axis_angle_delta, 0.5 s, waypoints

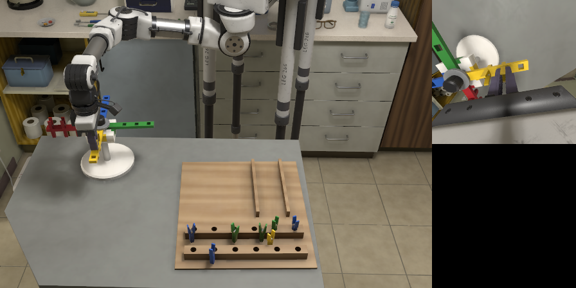R 774 -191 173, -1 0 -100, 87 50 -1, 8. Base. Camera 1532 569 1030, -69 -34 -64, -44 90 0

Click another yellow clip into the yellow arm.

position: 0.0 0.1 0.3; rotation: 0.82 0.57 -0.06 0.7; gripper: 0.6
base: 0.0 0.0 0.0
